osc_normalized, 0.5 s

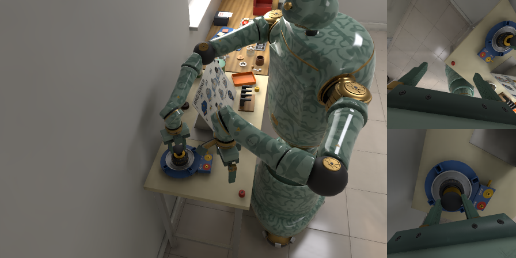R 571 -36 111, -1 0 -100, -99 -10 1, 46. L 448 226 288, 0 0 -100, 0 -100 0, 110. Base. Camera 643 772 1102, -12 -67 -74, -96 26 -7

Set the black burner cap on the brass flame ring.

[-0.008, 0.010, -0.131, 0.006, -0.017, -0.003, 0.35, 0.000, 0.000, 0.000, 0.000, 0.000, 0.000, -1.00, 0.000, 0.000, 0.000]
